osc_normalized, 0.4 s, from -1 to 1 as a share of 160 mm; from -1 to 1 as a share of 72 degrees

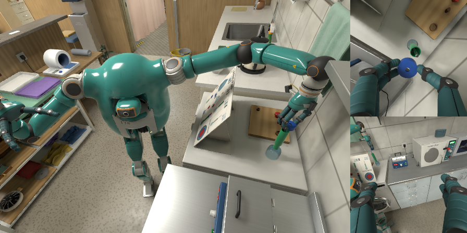R 330 -278 372, 54 76 -37, 80 -60 -6, 126, tips 0 -75 146, 12 74 147, -12 74 147. L 391 625 252, 0 0 -100, -9 100 0, 32, tips 0 24 145, 12 -25 146, -12 -26 147. Base. Camera 791 148 777, -71 6 -70, 15 99 -7

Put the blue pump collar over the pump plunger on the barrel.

[0.000, 0.000, 0.000, 0.000, 0.000, 0.000, -1.00, 0.000, 0.000, 0.000, 0.000, 0.000, 0.000, 0.000, 0.000, 0.000, -0.084, 0.074, -0.035, 0.000, 0.000, 0.000, 0.73, 0.000, 0.000, 0.000, 0.000, 0.000, 0.000, 0.000, 0.000, 0.000, 0.000, 0.000, 0.000]
